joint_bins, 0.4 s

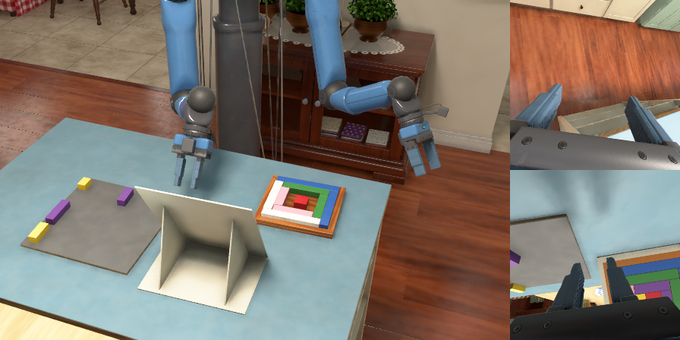R joints -4 4 121 -18 -92 25, 546 -250 91, 54 -27 -80, 45 89 0, 35. L joints 20 14 110 0 -84 -154, 599 402 106, 60 22 -77, 62 -74 27, 94. Torso joints 612. Base. Camera 1862 -331 1031, -81 16 -56, 18 98 2

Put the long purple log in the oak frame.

186 127 128 162 142 82 96 128 128 128 128 128 128 255 128 128 128 128
